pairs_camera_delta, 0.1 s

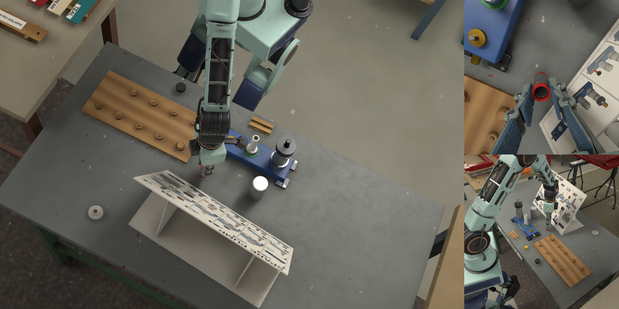R -76 32 1554, -13 39 91, 27 90 -35, 26. Base. Camera 1495, 12 -40 -91

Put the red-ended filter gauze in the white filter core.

position x=+1 y=-4 z=-8 rotation rx=+0.1 ry=-0.2 rz=-0.5 grip=-8
